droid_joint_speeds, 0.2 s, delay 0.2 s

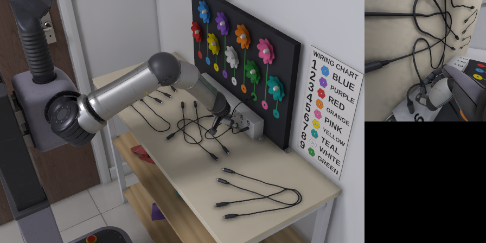R joints 121 14 12 87 -135 9 16, 614 -138 28, 63 -29 -72, 0 93 -37, 3, tips 14 27 91, 15 47 92, 5 38 52, -9 36 47. Torso joints 724. Base. Camera -104 -1130 1013, 36 70 -62, 87 -50 -6

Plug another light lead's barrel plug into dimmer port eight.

[-0.03, -0.22, -0.21, -0.17, 0.03, 0.28, 0.28, 1.00, 0.000, 0.000, 0.000, 0.000, 0.000, 0.000, 0.000, 0.000, 0.000, 0.000, 0.000, 0.000, 0.000, 0.000, 0.000, 0.00]
